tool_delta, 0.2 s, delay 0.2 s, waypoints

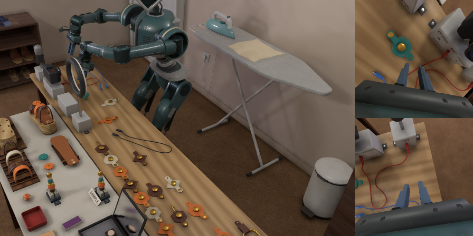R -622 1079 2144, -27 95 -17, -56 -1 83, 23. L -512 1135 1915, -23 97 -11, -90 -17 40, 24. Base. Camera 1211, 3 59 81, 100 -5 0

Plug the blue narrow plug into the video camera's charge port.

R500500501500499500499 L490462494503485468501 B500500500
